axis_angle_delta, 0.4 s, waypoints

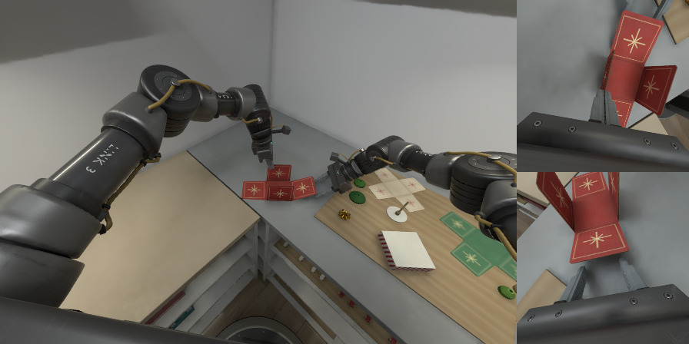R 637 -148 816, -8 67 -74, 99 11 -1, 58. L 666 40 891, 3 -26 -97, -99 -12 0, 0. Base. Camera 129 11 1419, 68 10 -73, 14 -99 0

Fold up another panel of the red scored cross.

right position: 0.0 0.7 1.5; rotation: -0.03 -0.12 0.99 0.8; gripper: 5.2
left position: 0.0 0.0 -0.1; rotation: 0.48 0.55 0.69 0.2; gripper: 0.0
base: 0.0 0.0 0.0
